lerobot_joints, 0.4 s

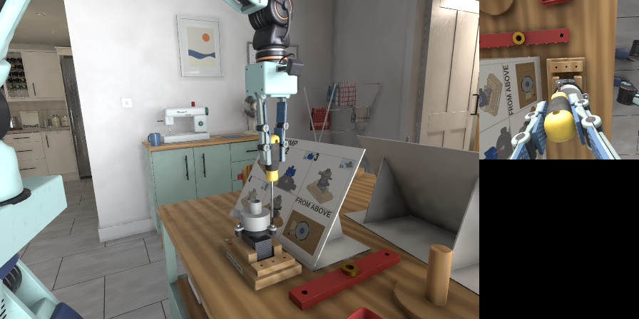R joints 28 37 46 88 -28 67 -92, 559 32 271, 0 0 -100, -90 -43 0, 30. Torso joints 369. Base. Camera 362 -501 374, 22 95 -20, 97 -23 -4
{"j1.pos": 28.1, "j2.pos": 36.6, "j3.pos": 46.4, "j4.pos": 88.4, "j5.pos": -27.6, "j6.pos": 67.3, "j7.pos": -92.0, "grip.pos": 22, "t1.pos": 369.5, "forward.pos": 0.0, "left.pos": 0.0, "turn_left.pos": 0.0}

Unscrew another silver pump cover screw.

{"j1.pos": 20.4, "j2.pos": 32.1, "j3.pos": 33.8, "j4.pos": 89.3, "j5.pos": -19.0, "j6.pos": 64.6, "j7.pos": -42.1, "grip.pos": 15, "t1.pos": 369.0, "forward.pos": 0.0, "left.pos": 0.0, "turn_left.pos": 0.0}
